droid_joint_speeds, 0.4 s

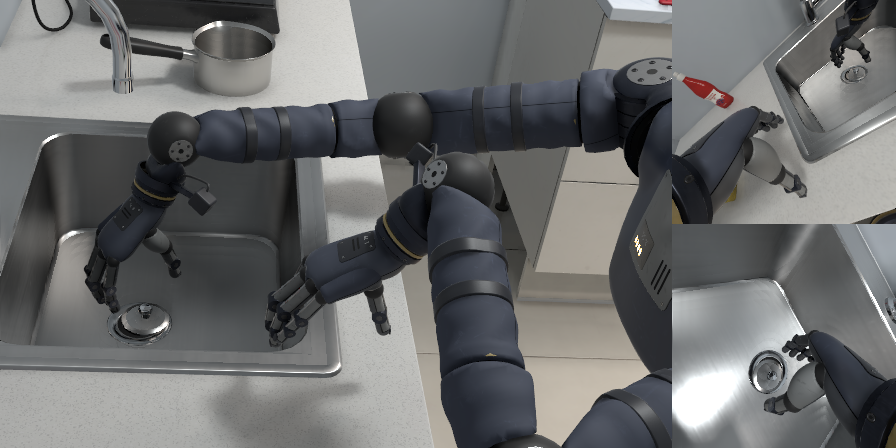R joints 70 18 -56 39 63 -69 -16, 719 -209 71, -21 -12 -97, 84 48 -24, 80, tips 15 -1 124, 21 94 126, 4 94 125, -13 94 121, -28 95 107. L joints 82 28 -71 119 53 -103 80, 492 51 244, 0 0 -100, -100 0 0, 96, tips 15 12 123, 21 -106 124, 4 -106 125, -13 -107 122, -28 -104 102. Torso joints 627. Camera 617 860 965, -12 -80 -58, -99 7 10

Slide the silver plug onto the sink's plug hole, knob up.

[0.21, 0.28, -0.03, 0.55, 0.12, -0.41, 0.28, 0.16, 0.000, 0.000, 0.000, 0.000, 0.000, 0.000, 0.000, 0.000, 0.000, 0.000, 0.000, 0.000, 0.000, 0.000, 0.000, 0.00, 0.00, 0.00, 0.00, 0.00, 0.00, 0.00, 0.00, 0.000, 0.000, 0.000, 0.000, 0.000, 0.000, 0.000, 0.000, 0.000, 0.000, 0.000, 0.000, 0.000, 0.000, 0.000, 0.001]
